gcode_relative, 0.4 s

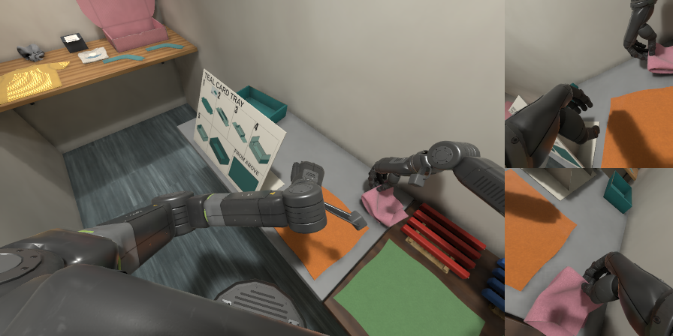R 517 -297 869, -11 -13 -98, 62 77 -17, 1, tips 17 42 122, 23 59 126, 3 56 125, -13 51 121, -27 53 109. L 403 -54 953, 28 4 -96, -95 15 -27, 40, tips 15 -19 124, 21 -74 125, 4 -75 125, -13 -75 121, -27 -76 109. Base. Head 14 52. Camera 68 16 1443, 59 15 -79, 24 -97 0

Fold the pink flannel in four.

T1 G91 G1 X-6.8 Y-4.4 Z25.4 A3.0 B-2.1 C-1.6 S0.0
T2 G91 G1 X0.0 Y0.0 Z0.0 A0.0 B0.0 C0.0 S39.6
